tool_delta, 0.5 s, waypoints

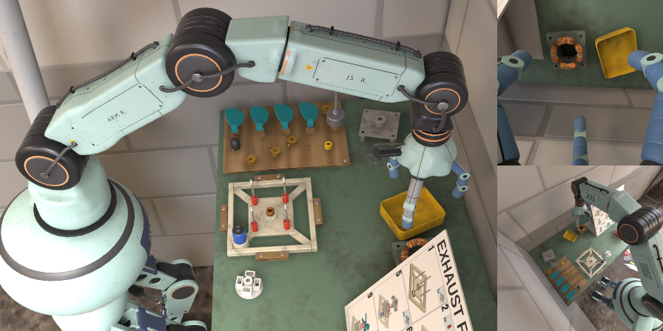R 219 839 607, 0 100 -5, 48 5 88, 116, tips 0 -66 146, 57 33 147, -57 33 147. Base. Camera 1035, -8 77 64, 99 10 0

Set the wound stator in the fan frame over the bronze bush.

R501498549496505566501t500500500i500500500m501500500 B500500500
